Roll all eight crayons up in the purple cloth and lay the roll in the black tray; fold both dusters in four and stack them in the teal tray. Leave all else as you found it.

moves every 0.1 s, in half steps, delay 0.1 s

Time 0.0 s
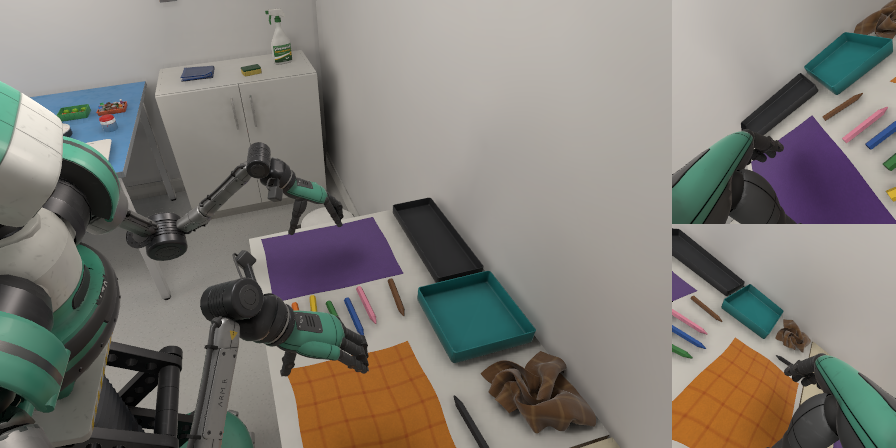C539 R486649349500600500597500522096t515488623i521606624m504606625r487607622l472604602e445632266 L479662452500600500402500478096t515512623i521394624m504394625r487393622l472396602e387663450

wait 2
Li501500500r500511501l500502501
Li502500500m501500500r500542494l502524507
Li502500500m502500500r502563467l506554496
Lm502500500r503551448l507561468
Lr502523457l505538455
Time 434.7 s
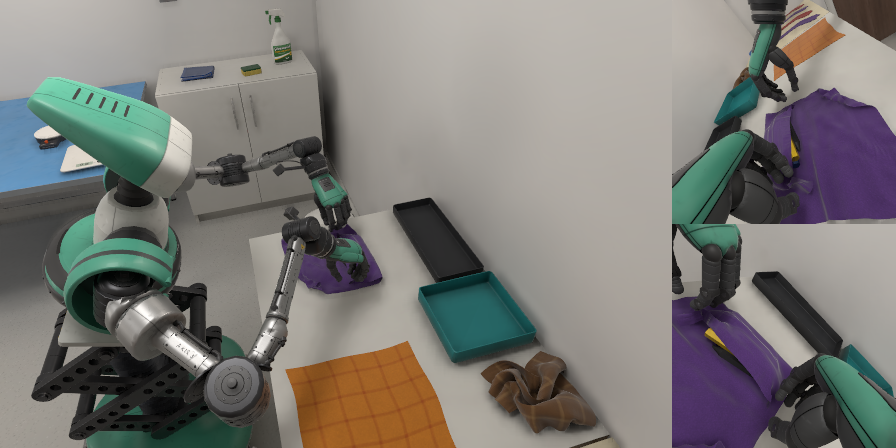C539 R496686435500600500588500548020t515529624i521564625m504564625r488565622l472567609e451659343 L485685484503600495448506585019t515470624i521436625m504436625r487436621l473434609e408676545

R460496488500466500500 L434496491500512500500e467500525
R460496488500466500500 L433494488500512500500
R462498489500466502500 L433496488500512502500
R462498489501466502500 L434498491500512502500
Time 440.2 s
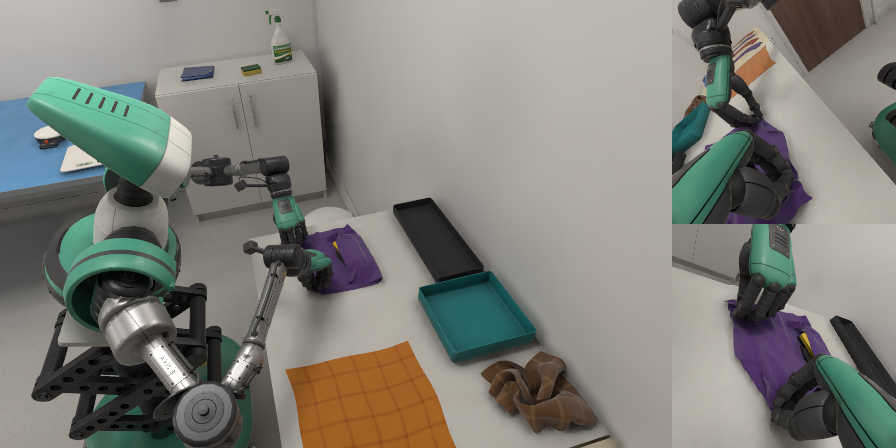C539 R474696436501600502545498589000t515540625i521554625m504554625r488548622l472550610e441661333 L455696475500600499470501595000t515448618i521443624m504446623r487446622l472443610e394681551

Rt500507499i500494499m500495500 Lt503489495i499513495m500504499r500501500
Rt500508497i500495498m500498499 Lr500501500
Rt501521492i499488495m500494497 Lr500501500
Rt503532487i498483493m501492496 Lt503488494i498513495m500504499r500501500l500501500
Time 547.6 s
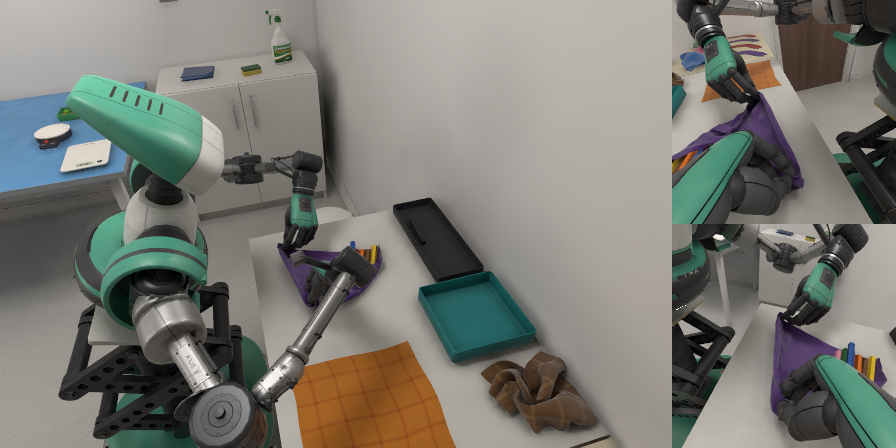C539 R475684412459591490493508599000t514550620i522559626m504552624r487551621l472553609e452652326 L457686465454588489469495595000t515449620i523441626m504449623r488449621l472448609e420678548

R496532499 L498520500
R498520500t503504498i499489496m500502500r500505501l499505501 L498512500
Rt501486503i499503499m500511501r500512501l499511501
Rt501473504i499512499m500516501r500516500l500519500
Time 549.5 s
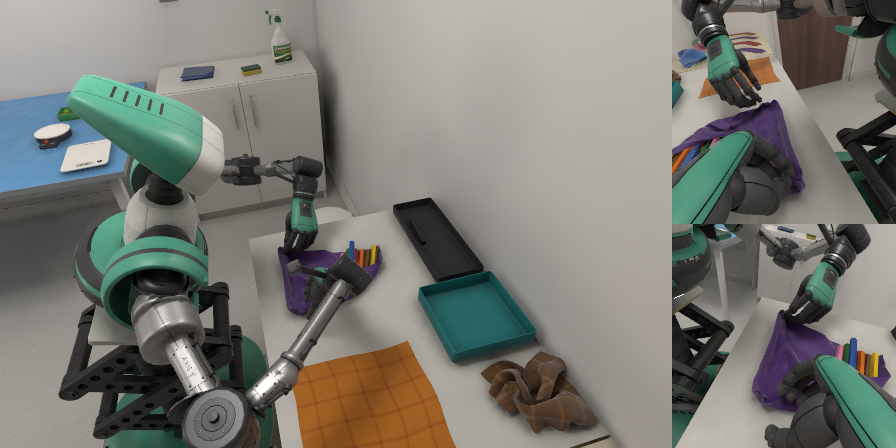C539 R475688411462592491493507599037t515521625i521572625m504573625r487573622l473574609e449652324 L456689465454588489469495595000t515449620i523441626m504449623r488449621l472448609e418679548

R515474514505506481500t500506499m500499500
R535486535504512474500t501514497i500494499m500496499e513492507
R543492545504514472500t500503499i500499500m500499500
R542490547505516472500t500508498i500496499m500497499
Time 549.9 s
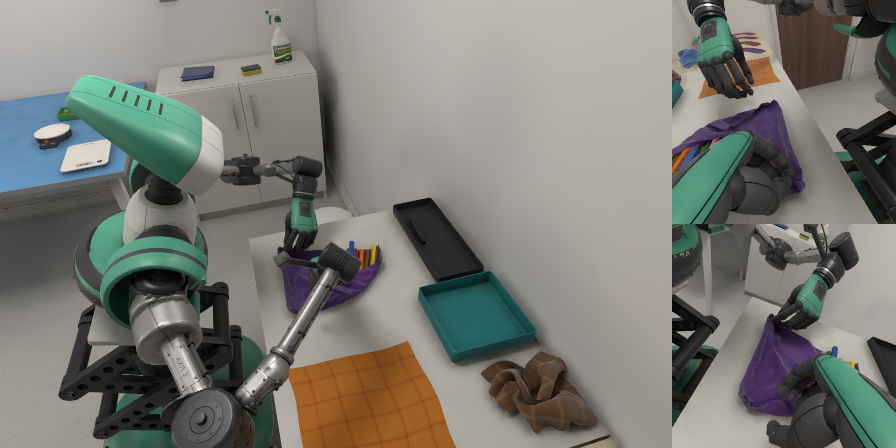C539 R477681413476597495497505600030t516525624i521570625m504571625r487570622l473573609e448649324 L456689465454588490469495595000t515449620i523441626m504449623r488449621l472448609e418679548

R542490547504516472500t499493502i500502501m500500501
R539492544504514474500
R524496528504508484500
Rt500498500
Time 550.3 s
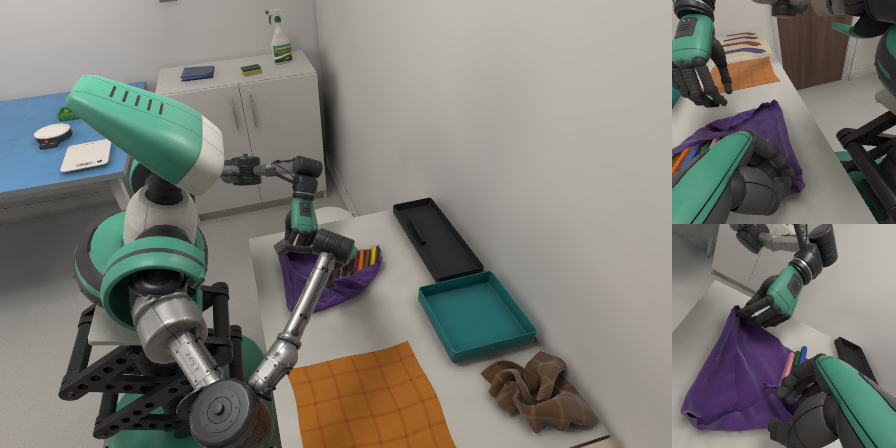C539 R488679423495600499509501600025t515529624i521568625m504569625r487570622l473572609e454650328 L456689465454588490469495595000t515449620i523441626m504449623r488449621l472448609e418679548

R502498500500502498500
hold
hold
hold
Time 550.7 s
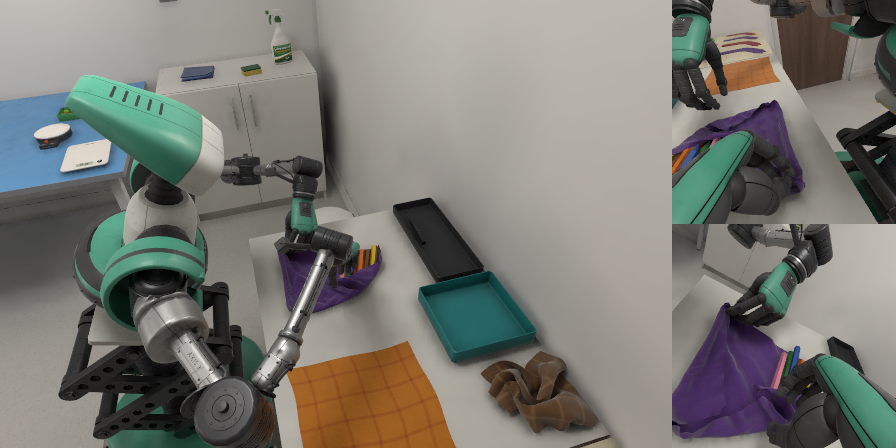C539 R490679425500600500512500599030t515525624i521569626m504569626r487570622l473572609e454650328 L456689465454588489469495595000t515449620i523441626m504449623r488449621l472448609e418679548

R498500500
R498502501500498498500t500501500i500499500m500499500r500498500l500497500
R495510511502494492500t500505499i500496499m500497499
R491516520501488486500t500501500i500499500m500499500
R490520524502486482500i500499500m500499500
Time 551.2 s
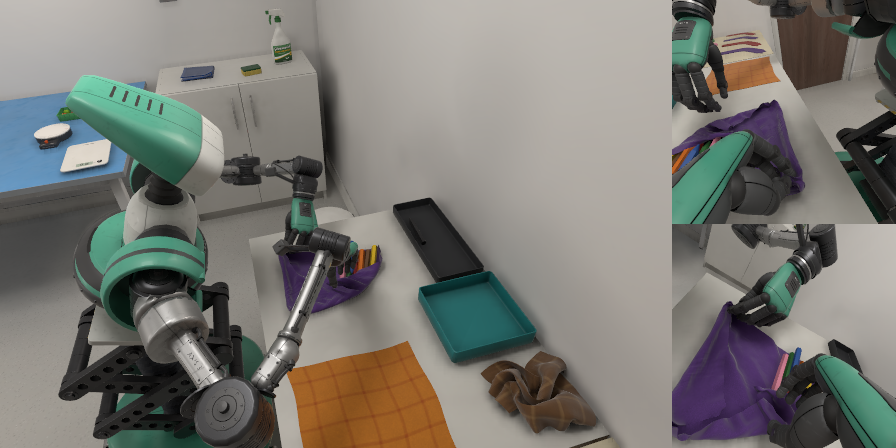C539 R489681427504600501509499600025t515527624i521567625m504568625r487568622l473570609e454650328 L456689465454588490469495595000t515449620i523441626m504449623r488449621l472448609e418679548

R491520522502486482500
R491520522504486482500
R491520522504486482500
R491520520502486484500
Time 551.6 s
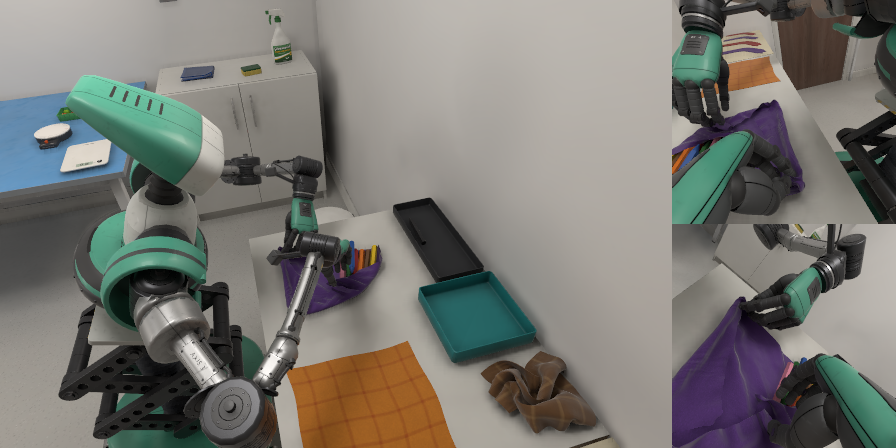C539 R488685432517598504498497600026t515526624i521567625m504567626r487568622l473570609e455652329 L456689465454588490469495595000t515449620i523441626m504449623r488449621l472448609e418679548

R493518519501488486500
R495518513502494490500
R496518507
R499518504
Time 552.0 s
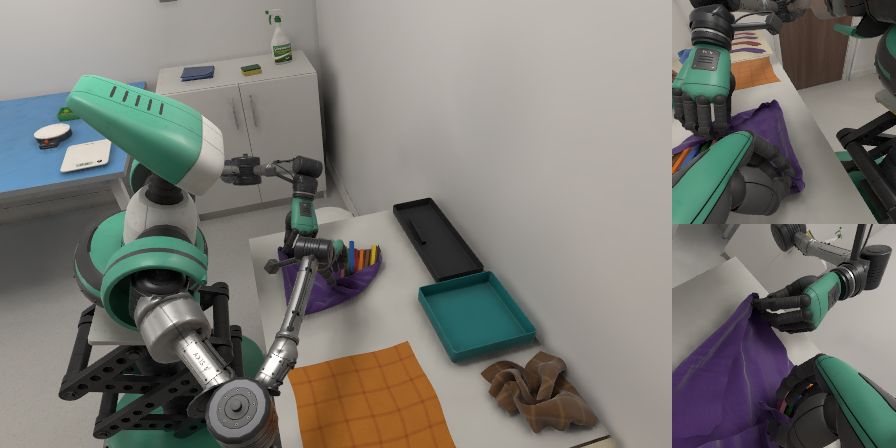C539 R487689436525597506490496599026t515526624i521567625m504567626r487568622l473570609e456654330 L456689465454588489469495595000t515449620i523441626m504449623r488449621l472448609e418679548

R500518502
R498518501
R498516501
hold
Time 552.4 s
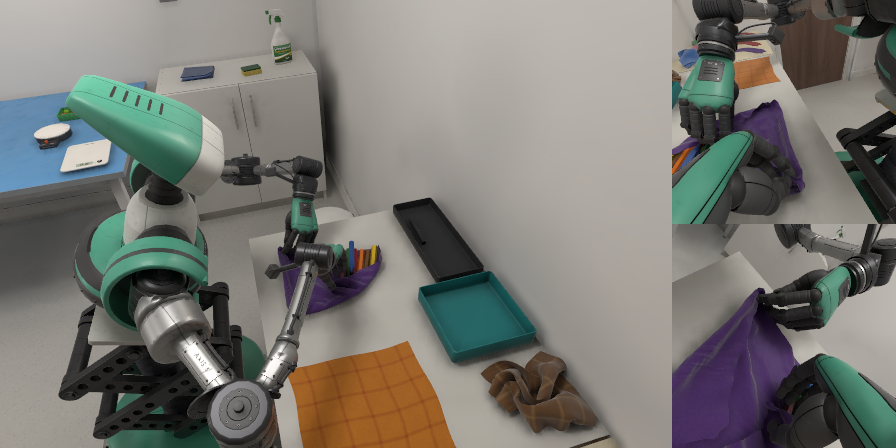C539 R487693436526596506491496599026t515526624i521567625m504567626r487568622l473570609e456656330 L456689465454588489469495595000t515449620i523441626m504449623r488449621l472448609e418679548

R500502500
hold
hold
Rt500502500i500498500m500498500r500498500l500498500
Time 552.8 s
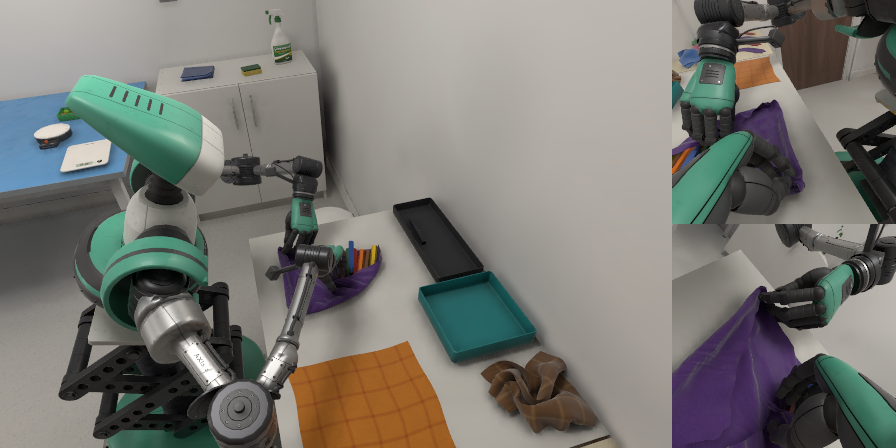C539 R487694436526596506491496599026t515526624i521567625m504567626r487568622l473570609e456656330 L456689465454588489469495595000t515449620i523441626m504449623r488449621l472448609e418679548

Rt501506499i500497499m500498499r500494500l500494500
Rt500502500i500498500m500498500r500498500l500498500
Rt500506498i500497499m500498499r500495500l500495500
Rt501512497i500494499m500496499
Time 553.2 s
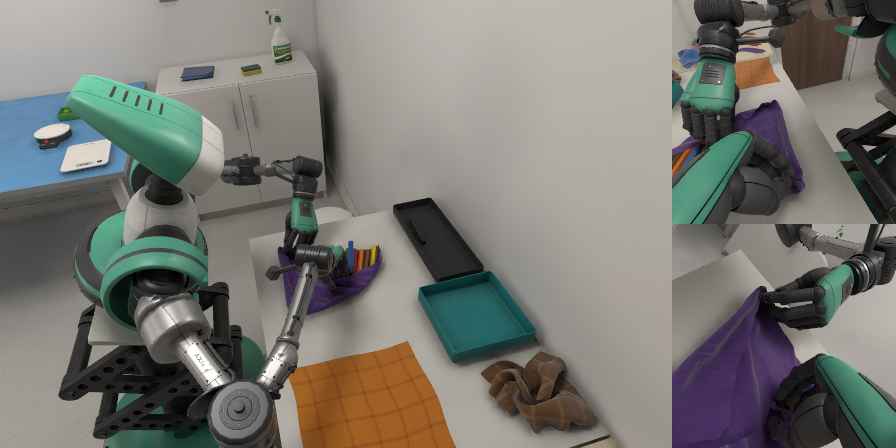C539 R487694436526596506491496599020t515530624i521565625m504565625r487564622l473566609e456656330 L456689465454588489469495595000t515449620i523441626m504449623r488449621l472448609e418679548

Rt500499500i500501500m500499500r500498500l500499500
Rt500505499i500497500m500498500r500498500l500498500
Rt499494502i500501501m500500501r500502500l500502500
Rt500504499i500497499m500499499r500498500l500498500
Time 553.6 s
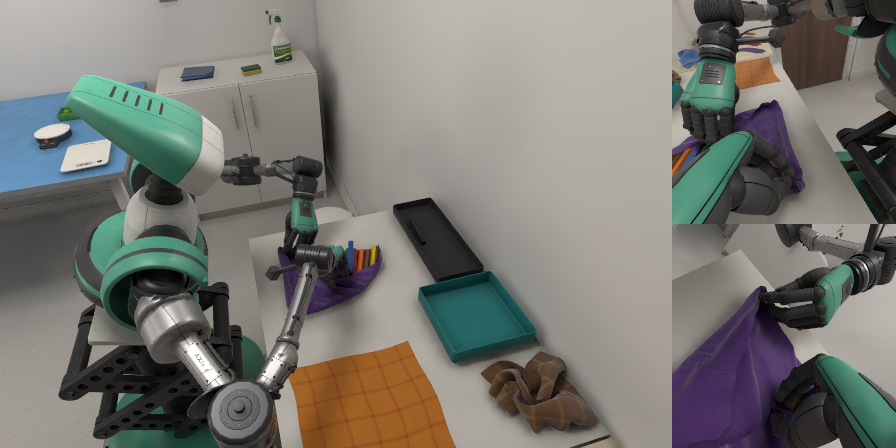C539 R487694436526596506491496599012t515535623i521562625m504563625r487561622l473563609e456656330 L456689465454588489469495595000t515449620i523441626m504449623r488449621l472448609e418679548

Rt500495501i500502500m500501500r500502500l500502500
Rt500499501i500499500m500498500r500499500l500499500
Rt500500501i500500501m500500501r500497500l500497500
Rt501511497i500495499m500497499
Rt500501500i500501500m500499500r500499500l500499500
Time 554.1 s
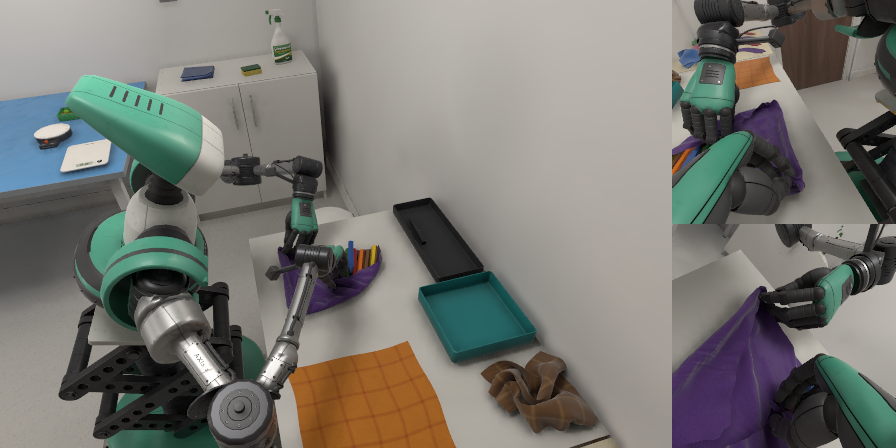C539 R487694436526596506491496599013t515533624i521561625m504562625r487561622l473562609e456656330 L456689465454588489469495595000t515449620i523441626m504449623r488449621l472448609e418679548

Rt500506498i500497499m500498499r500498499l500498500
Rt499496502i500500501m500499501r500496500l500498500
Rt499499502i500498501m500496501r500494500l500495500
Rt500499502i500498501r500495500l500495500
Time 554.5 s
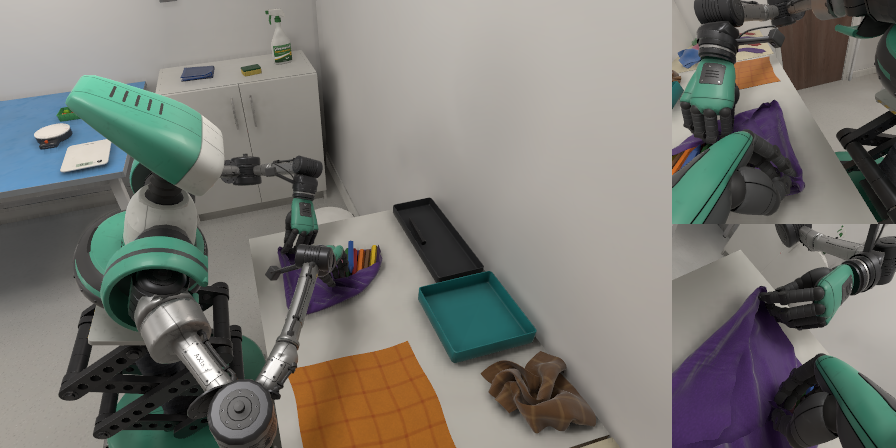C539 R487694436526596506491496599006t515539623i521559624m504560625r487557622l473559609e456656330 L456689465454588489469495595000t515449620i523441626m504449623r488449621l472448609e418679548

Rt500503500i500496500m500495500r500494500l500495500
Rt500505500i500495500m500494500r500494500l500495500
Rt500505500i500495500m500494500l500495500
Rt500504500i500495500m500494500l500496500
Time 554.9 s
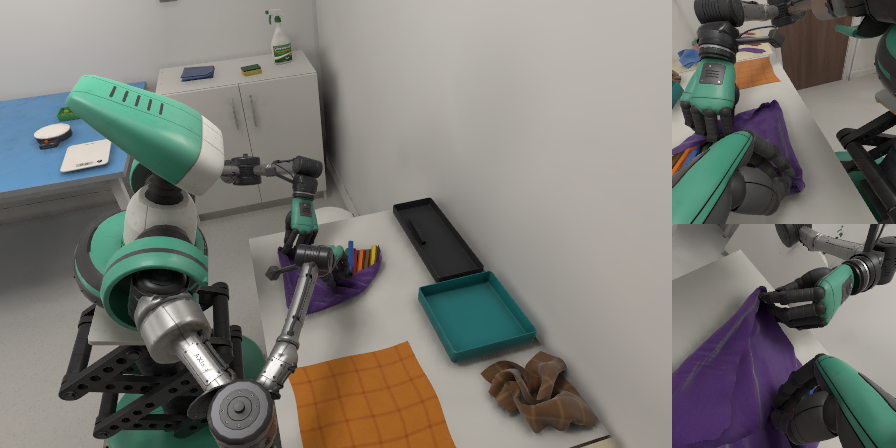C539 R487694436526596506491496599001t515539624i521555626m504554626r487550622l472553609e456656330 L456689465454588489469495595000t515449620i523441626m504449623r488449621l472448609e418679548

Rt500506500i500494499m500494499
Rt500507499i500493498
Ri500495498m500497498
Rt502518493i499490496m501493497
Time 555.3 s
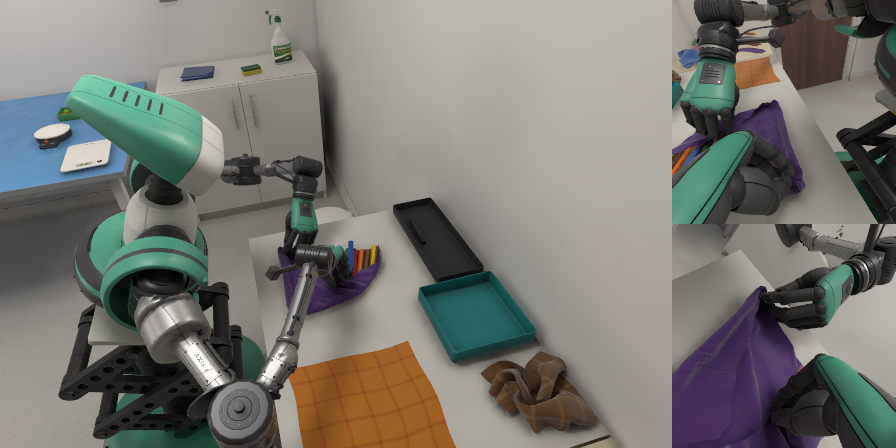C539 R487694436526596506491496599000t515540626i521552626m504550627r487547622l472549609e456656330 L456689465454588489469495595000t515449620i523441626m504449623r488449621l472448609e418679548

Rt503528487i498485494m501491495
Rt504532484i498483492m501489494
Ri499482492
Rm502490495
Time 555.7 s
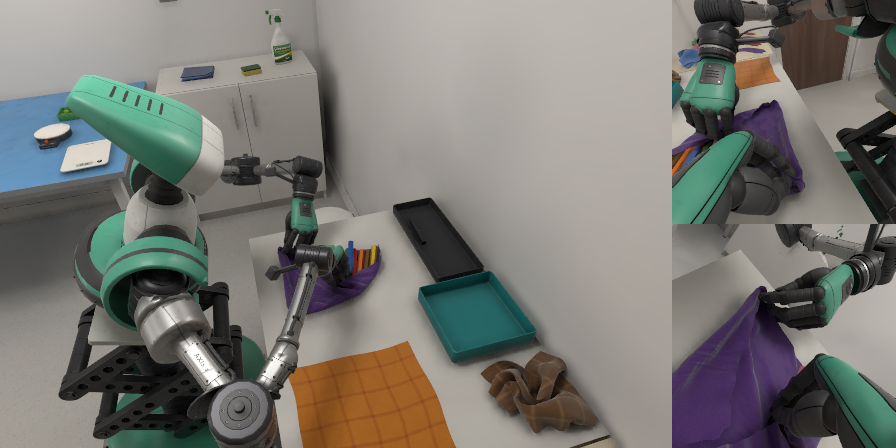C539 R487694436525596506491496599000t513542625i519552626m503550626r487547622l472549609e456656330 L456689465454588489469495595000t515449620i523441626m504449623r488449621l472448609e418679548

hold
hold
hold
hold
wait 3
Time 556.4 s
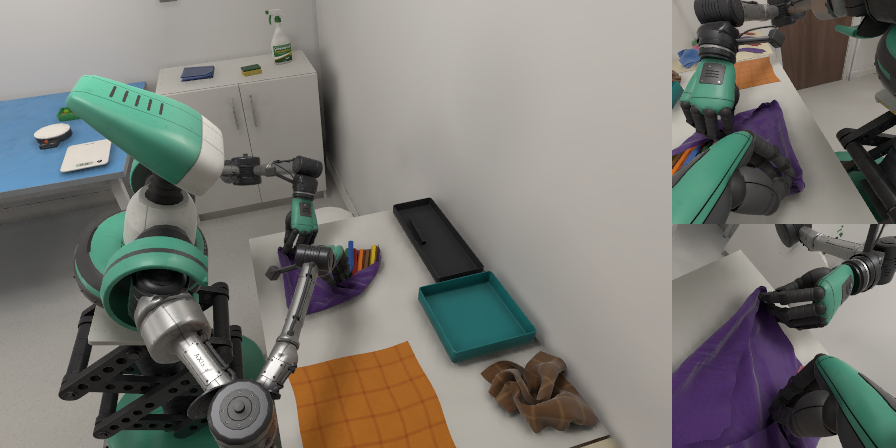C539 R487694436526596506491496599000t514542625i521552626m503550626r487547622l472549609e456656330 L456689465454588489469495595000t515449620i523441626m504449623r488449621l472448609e418679548

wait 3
R500490498
R502478499
R502474499
R502476499
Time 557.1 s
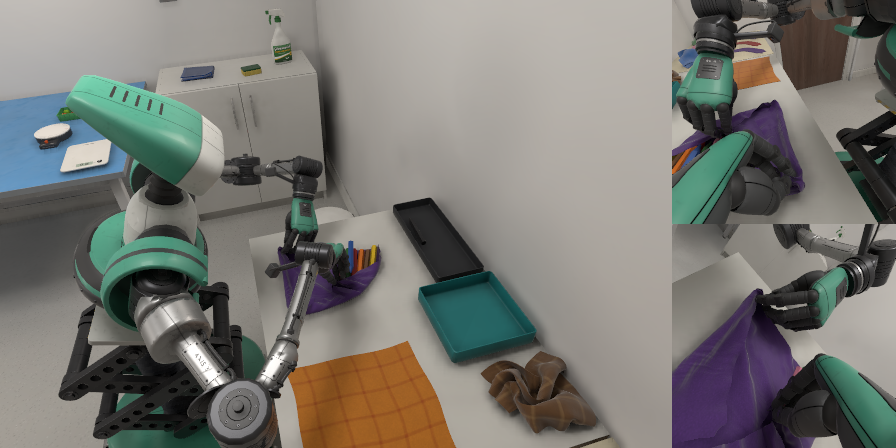C539 R487691436526596506491496599000t514542625i521552626m503550626r487547622l472549609e456656330 L456689465454588489469495595000t515449620i523441626m504449623r488449621l472448609e418679548

R500486498
R500494500
hold
hold
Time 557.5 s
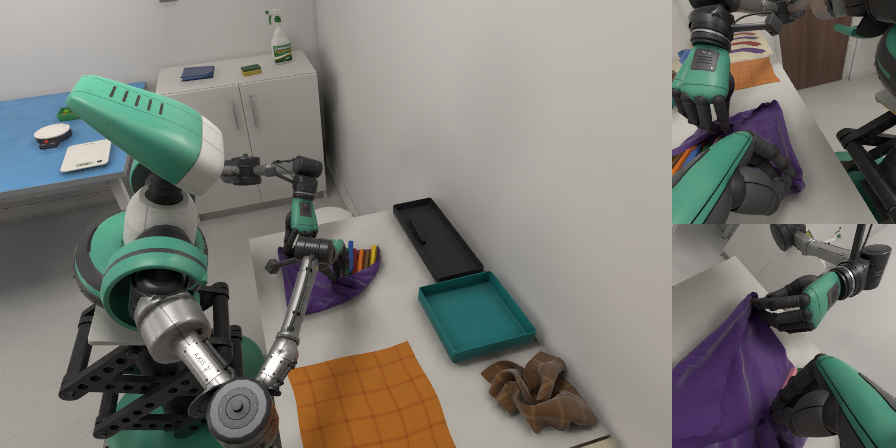C539 R488689436525596506491496599000t514542625i521552626m503550626r487547622l472549609e456655330 L456689465454588489469495595000t515449620i523441626m504449623r488449621l472448609e418679548

hold
hold
hold
hold
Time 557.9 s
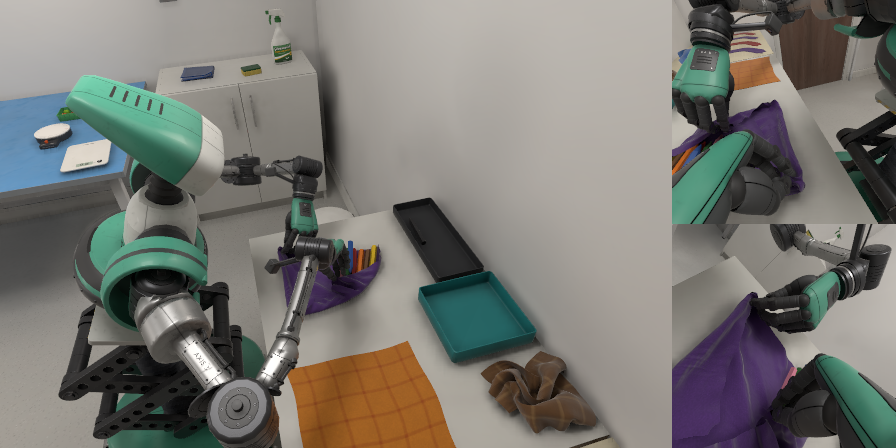C539 R488689436525596506491496599000t514542625i521552626m503550626r487547622l472549609e456655330 L456689465454588489469495595000t515449620i523441626m504449623r488449621l472448609e418679548

hold
hold
R510482492e500488500
R518466486e499482498
R521458482
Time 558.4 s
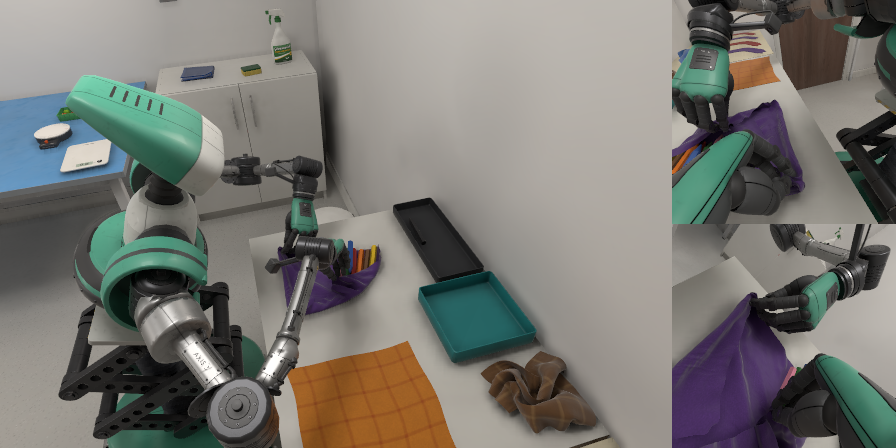C539 R488688436525597506490496599000t514542625i521552626m503550626r487547622l472549609e456654330 L456689465454588489469495595000t515449620i523441626m504449623r488449621l472448609e418679548

R523460481
R527464482
R528470484
R532478485500500498500
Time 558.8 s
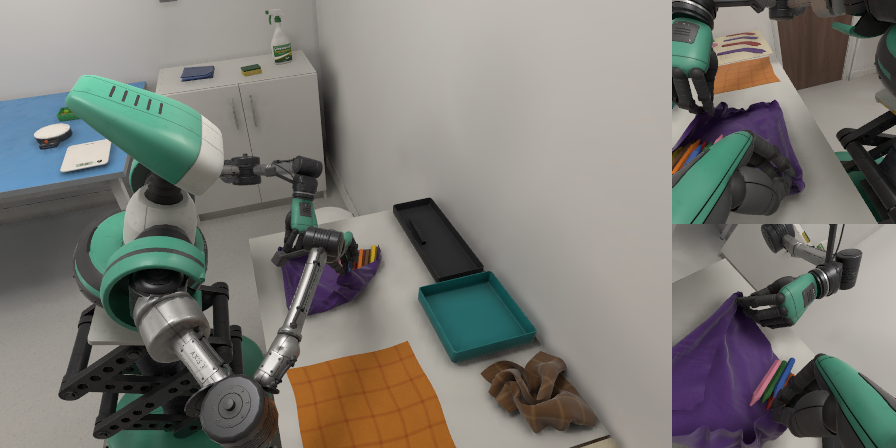C539 R494679431525596506491496599000t514542625i521552626m503550626r487547622l472549609e456651329 L456689465454588489469495595000t515449620i523441626m504449623r488449621l472448609e418679548

R537488484501500496500
R543496483501500494500
R545502482499500494500
R547502484499500494500
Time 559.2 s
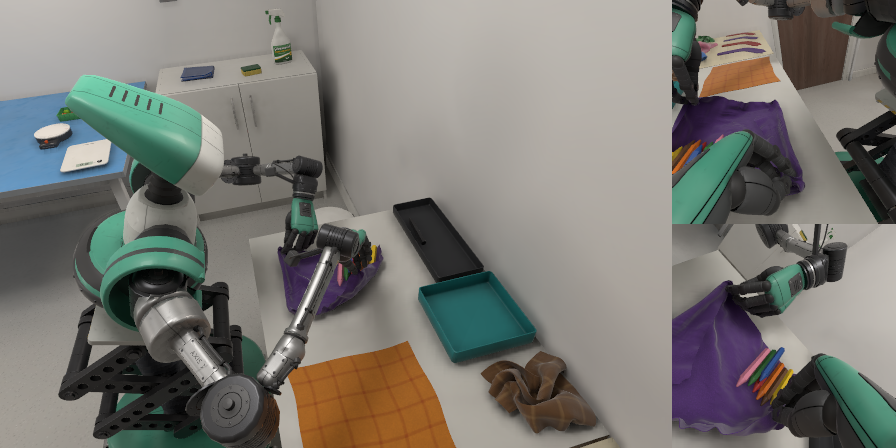C539 R502676428528596507490495599000t514542625i521552626m503550626r487547622l472549609e456651330 L456689465454588489469495595000t515449620i523441626m504449623r488449621l472448609e418679548

R547502484501500494500
R544504486501500494500
R542508489502500492500
R538512497
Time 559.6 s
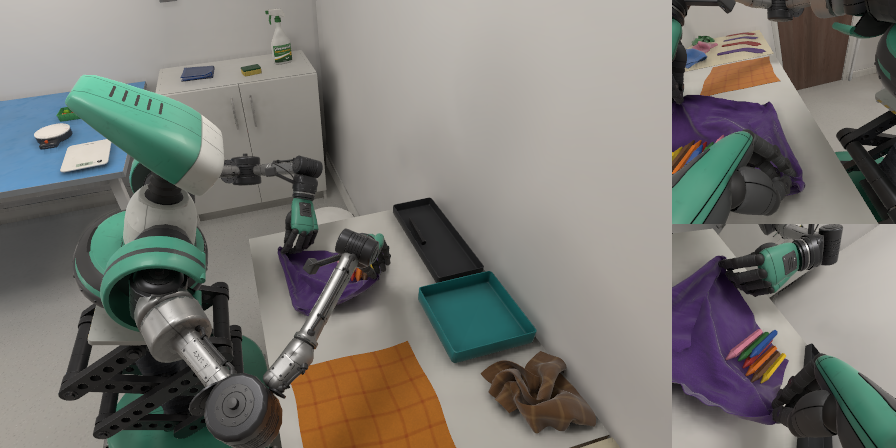C539 R512677425532595507490495599000t514542625i521552626m503550626r487547622l472549609e457652331 L456689465454588489469495595000t515449620i523441626m504449623r488449621l472448609e418679548

R534516504501500494500
R531520507501500494500e510502509
R528520511501500494500
R526520510
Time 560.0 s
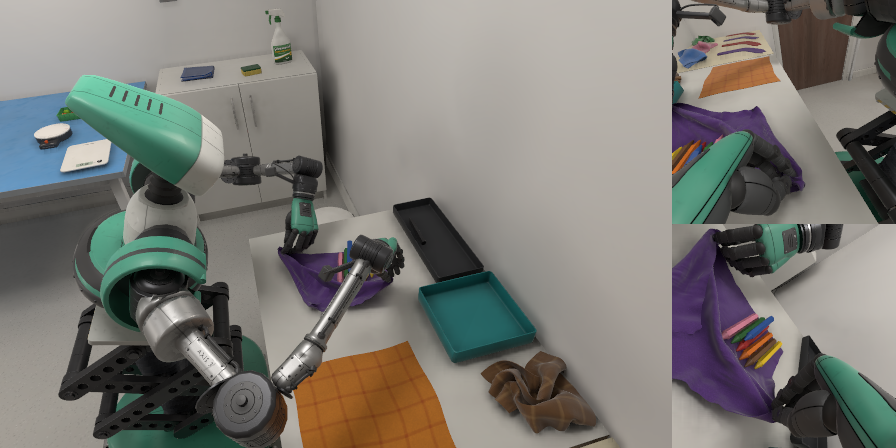C539 R520680425535593509490495599000t514542625i521552626m503550626r487547622l472549609e459653333 L456689465454588489469495595000t515449620i523441626m504449623r488449621l472448609e418679548

R526522510501500496500
R526522512501500494500
R528522511501502494500
R528522511501502494500
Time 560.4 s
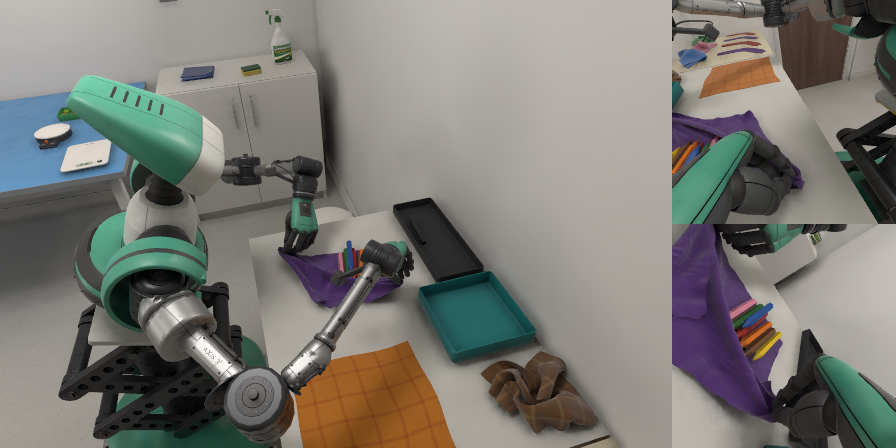C539 R526685427538592509489494599000t514542625i521552626m503550626r487547622l472549609e462655336 L456689465454588490469495595000t515449620i523441626m504449623r488449621l472448609e418679548

R526520510501500494500
R517512508
hold
hold
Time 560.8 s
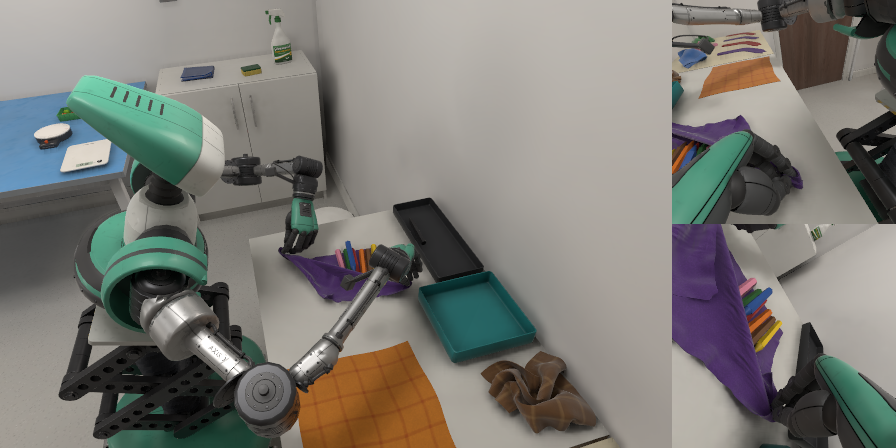C539 R532689430541591510490494599000t514542625i521552626m503550626r487547622l472549609e464658338 L456689465454588489469495595000t515449620i523441626m504449623r488449621l472448609e418679548

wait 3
Lt502492496i497514495m501501499
Lt501497499i497511497m501500501
Lt501500500i498509497m500499500
Lt501502502i499508498m500499501
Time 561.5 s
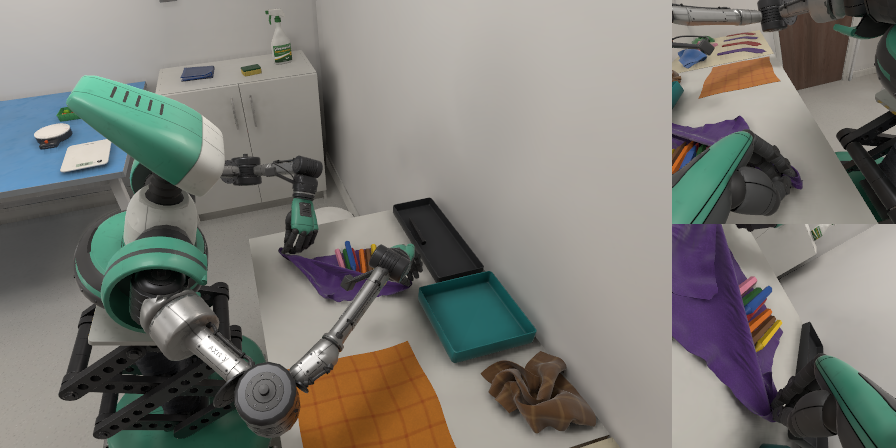C539 R532689430541591510490494599000t514542625i521552626m503550626r487547622l472549609e464658338 L456689465454588489469495595000t515450620i522441626m504448624r488449621l472448609e418679548

L496500501t501503502i499507498r500501500
L493500504t501505502i499506498m500498501
L490502506m500499501l501501500
L491502504
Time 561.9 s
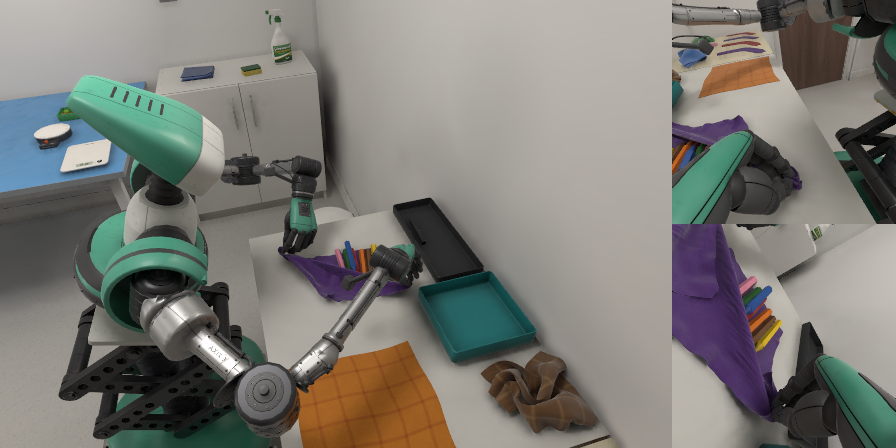C539 R532689430541591510490494599000t514542625i521552626m503550626r487547622l472549609e464658338 L456689466454588489469495595000t515453622i521441626m504447624r488450621l472448609e418679548

L491502504t500502501
L491502504t501501501i500504499
L491502504
L491500504t501500500
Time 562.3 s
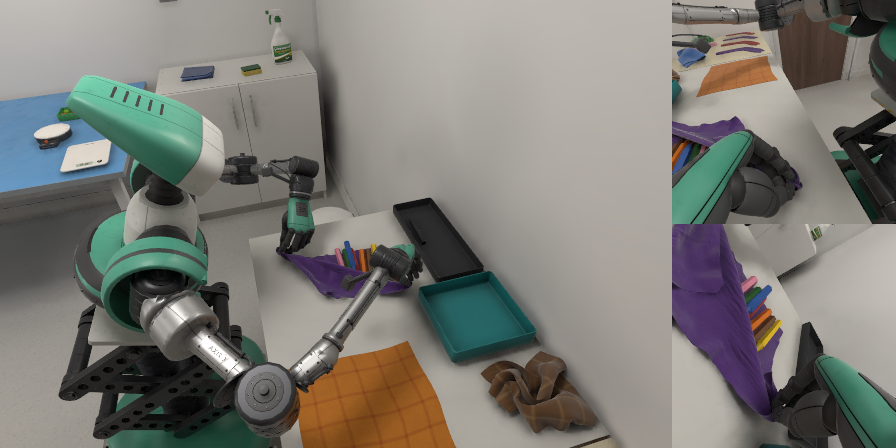C539 R532689430541591510490494599000t514542625i521552626m503550626r487547622l472549609e464658338 L454690466454588489469495595000t514457624i521443626m504446625r488450621l473448609e416679550

L491502504r500501500
L491502504
L490502506
L490502506
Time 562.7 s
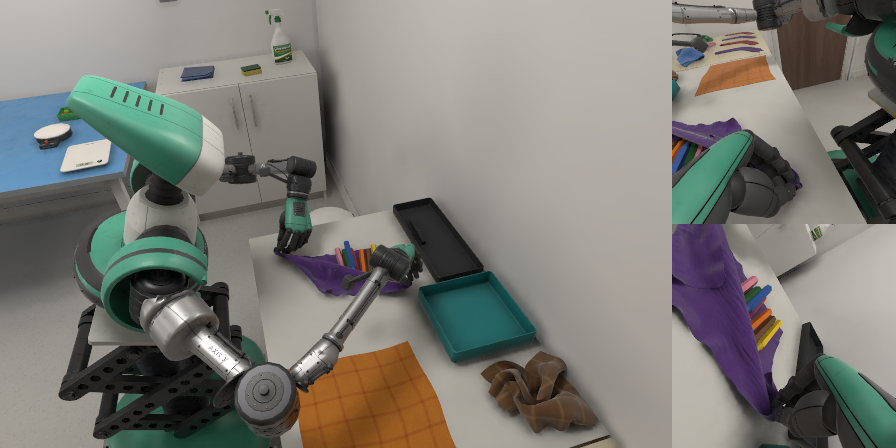C539 R532689430541591510490494599000t514542625i521552626m503550626r487547622l472549609e464658338 L452690467454588489469495595000t515458624i521444626m504447625r488451621l473449609e414679551

hold
hold
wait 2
R500502498 L495500503
R500506498 L490502506
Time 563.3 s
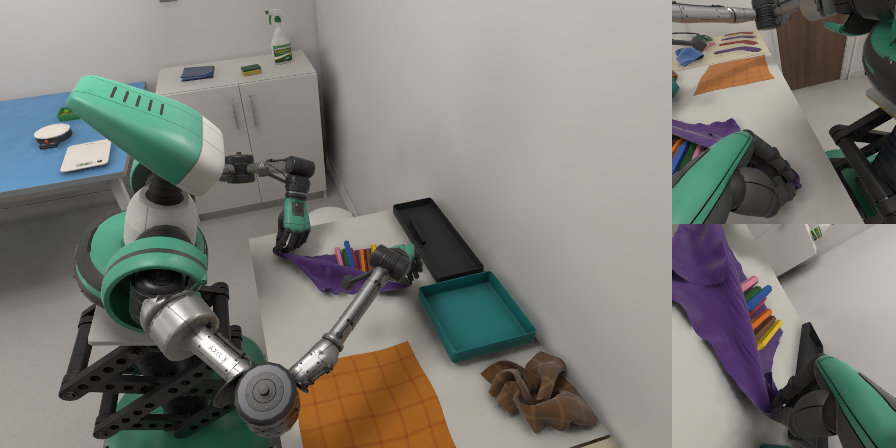C539 R532689430541591510490494599000t514542625i521552626m503550626r487547622l472549609e464658338 L451691468454588489469495595000t515458624i521444626m504447625r488451621l473449609e412679551

R500508500 L486504507
R500506500 L486504507
R500506500 L486504507
R500508500 L488504507
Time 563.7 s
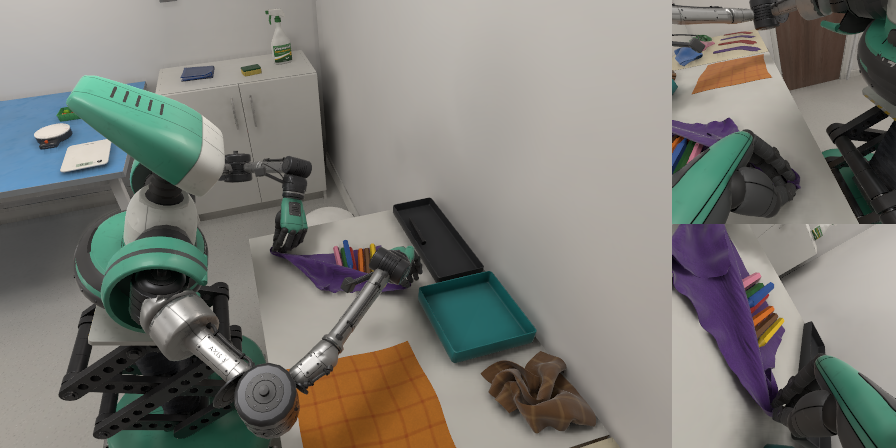C539 R532691430541591510490494599000t514542625i521552626m503550627r487547622l472549609e464658338 L449692469454588489469495595000t515458624i521443626m504447625r488451621l473449609e410679553

R500508498 L488506507
R500506498 L488504505i500503499m500499500
L493502504t500504500i500497500m500496500r500495501l499496501
L498500501t500512501i500490501m500489501r499486501l498488501
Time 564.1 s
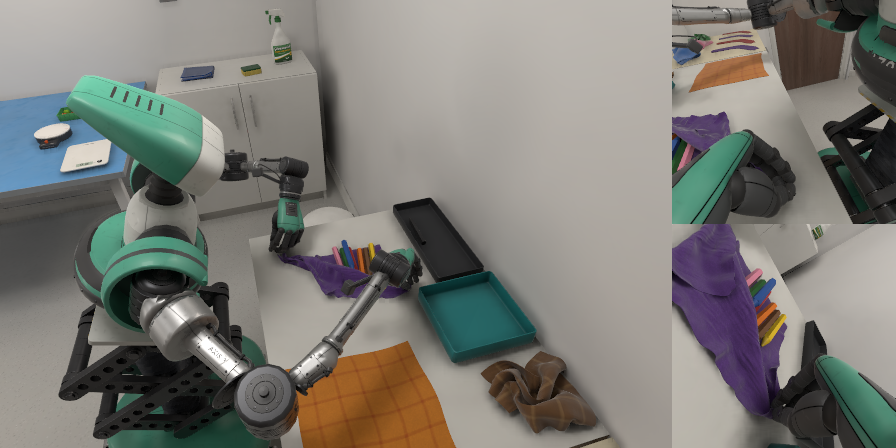C539 R532692429541590510490494599000t514542625i521552626m503550627r487547622l472549609e463659338 L447693471454588489469495595000t515458624i521446625m504446625r488451621l473449609e407678554

R500500502 Lt500516500i500486500m500486500r500482500l499483500
Lt500514500m500489500r500488500l500488500
Li500494500r501491499l501492500
Ll501495500
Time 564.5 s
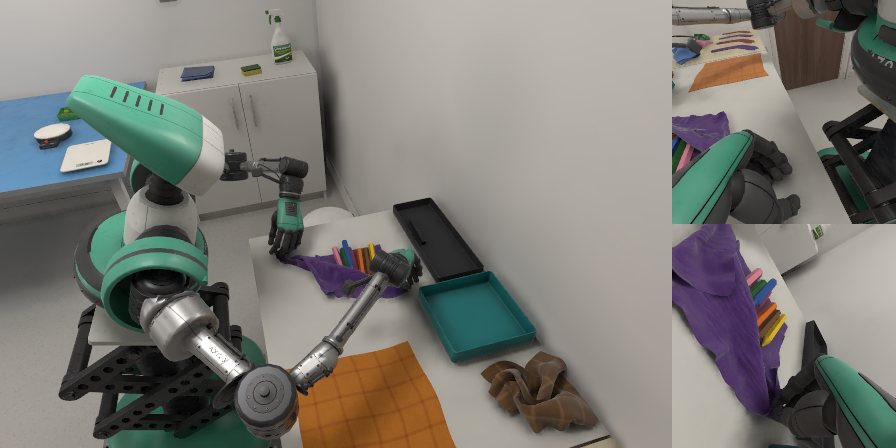C539 R532693430541590510490494599000t514542625i521552626m503550627r487547622l472549609e464659338 L446693471454588489469495595027t515474624i521432625m504432625r487434622l472432610e406678555

Lr500497500
hold
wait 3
L498498500i500499500m500499500r500499500l500499500
L495486503501500496500
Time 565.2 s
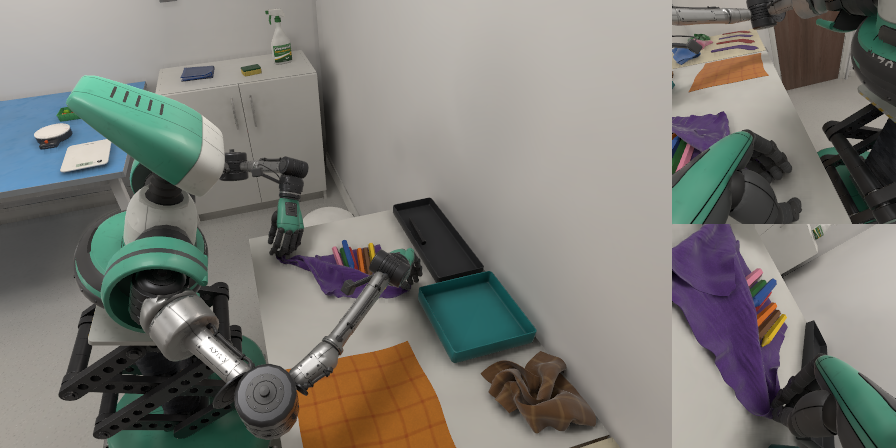C539 R532693430541590510490494599000t514542625i521552626m503550627r487547622l472549609e464659338 L446693471454588489469495595030t515476624i521431626m504431625r487430622l472428609e406678555

L495472505501500494500m500499500
L493466504501500494500e500478510
L499466506502500492500e502478509
L533468508504500482500
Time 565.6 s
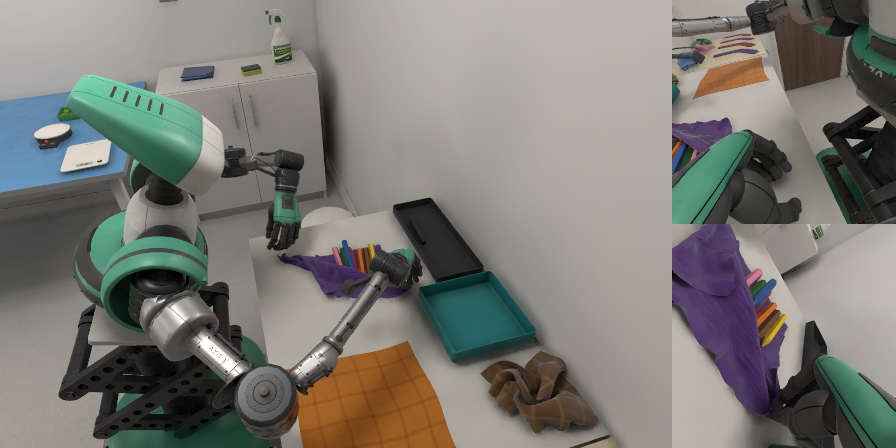C539 R532693430541590510490494599000t514542625i521552626m503550627r487547622l472549609e463659338 L445687472458590490468496595031t515476624i521430626m504430625r487429622l472427609e406675556

L570470506506500475500
L589472507506498473500
L589472507507500471500
L586472508507500469500
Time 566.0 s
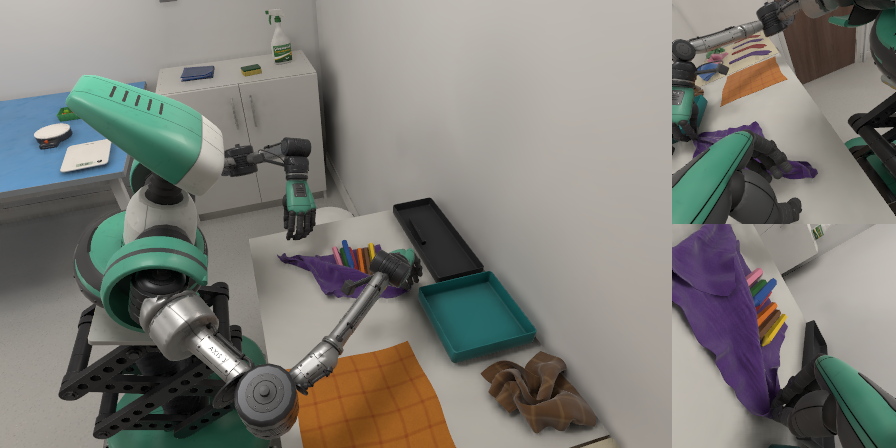C539 R532693430541591510490494599000t514542625i521552626m503550627r487547622l472549609e463659338 L461681474475597494467497595031t515476624i521430626m504430625r487429622l472427609e414673554

L587474506507500469500i500501500r500501500l500501500
L582490501506500475500m500501500
L576508493505500481500
L572516490504498484500
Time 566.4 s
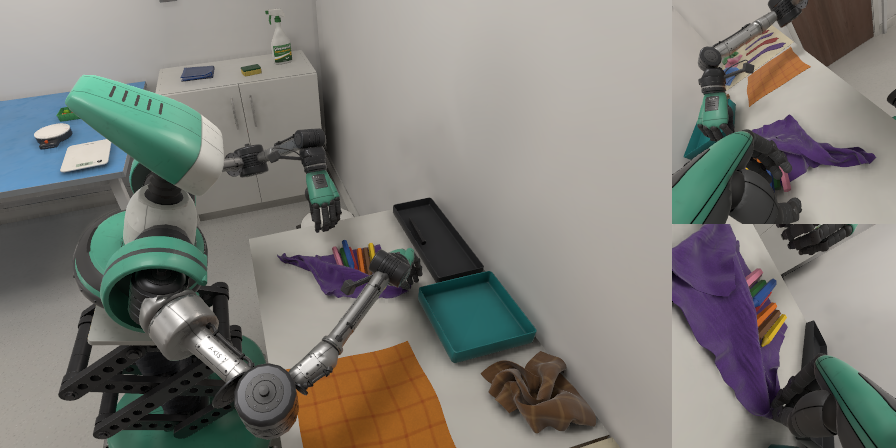C539 R532693430541590510490494599000t514542625i521552626m503550627r487547622l472549609e463659338 L478677475493600498468499595031t515476624i521431626m504430625r487430622l472428609e424671549

L570516490504498484500
L568516491504500482500
L570518490504500482500
L570518490504500484500
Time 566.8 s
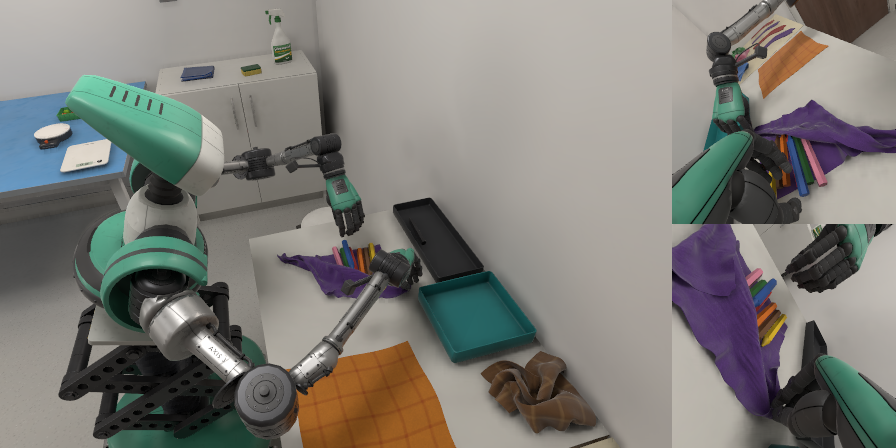C539 R532693430541590510490494599000t514542625i521552626m503550627r487547622l472549609e463659338 L494680473504600502467500594030t515476624i521431626m504431625r487430622l472428609e430671543

L570518490502500484500
L570516490502500482500
L565516493504500482500
L540510495
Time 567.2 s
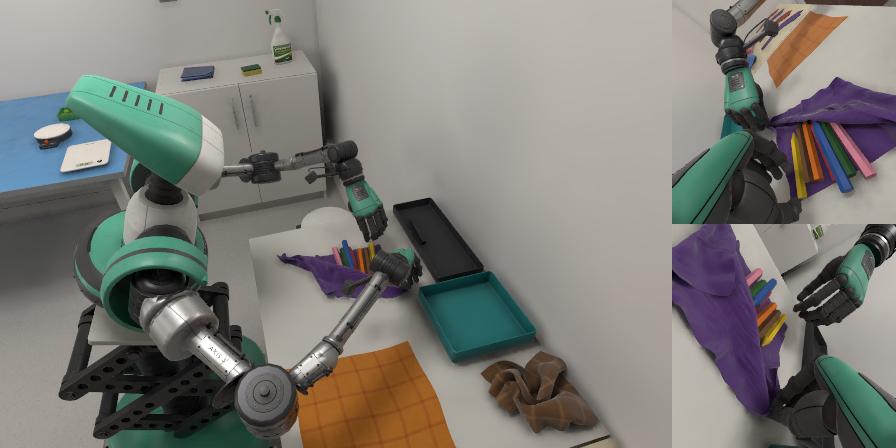C539 R532693430541590510490494599000t514542625i521552626m503550627r487547622l472549609e463659338 L510684471516599504467502594030t515476624i521431626m504431625r487430622l472428609e436671537

hold
hold
hold
R495494488 L496496501500496502500
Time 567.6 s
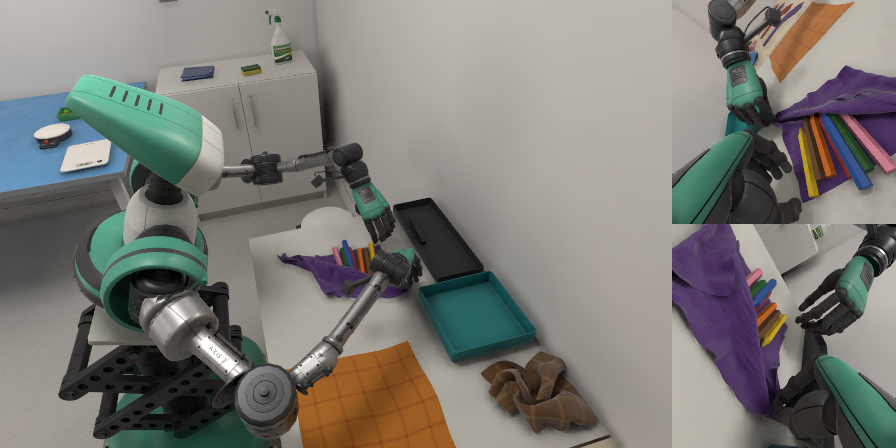C539 R532693430541590510490494599000t514542625i521552626m503550627r487547622l472549609e463659338 L515685470520598505467502595030t515476624i521431626m504431625r487430622l472428609e438671535

R491488479 L493492504499494504500
R489484475 L490490506497494505500
R489484475 L490490506497492505500
R491486475 L490490506499492506500
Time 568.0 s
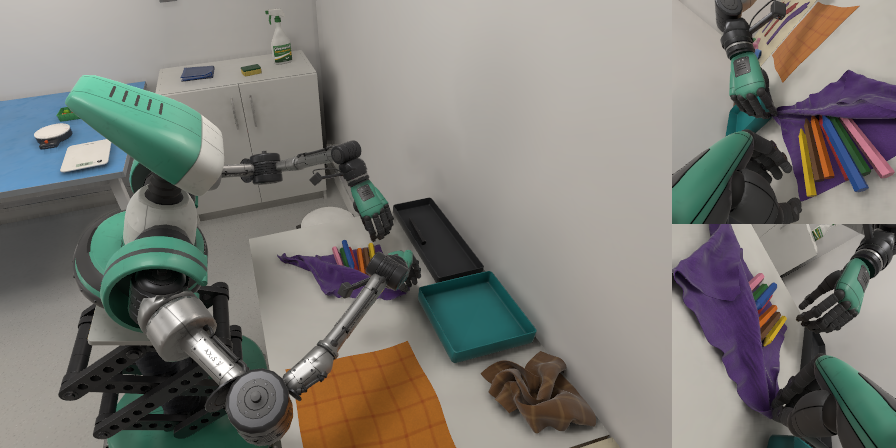C539 R530690425542590510490494599000t514542625i521552626m503550627r487547622l472549609e461658336 L514684471517599504463502593030t515476624i521431626m504431625r487430622l472428609e437671536

R491490477 L490490506499494506500
R491494477 L490490506499494506500
R493496476 L490490506499492506500
R495498476 L491490504497492505500e498490510
